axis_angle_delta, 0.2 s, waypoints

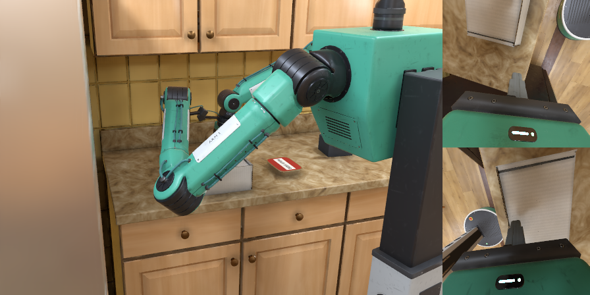R 561 180 133, 4 14 -99, 98 -22 1, 0. L 542 363 186, 23 -6 -97, -95 20 -24, 0. Base. Camera -718 946 710, 81 -48 -34, -51 -86 1

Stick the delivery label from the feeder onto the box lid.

right position: -0.1 -1.9 2.9; rotation: 0.31 -0.91 0.26 1.0; gripper: 2.4
left position: 2.6 -4.4 0.3; rotation: -0.28 0.95 -0.16 3.3
base: 0.0 0.0 0.0
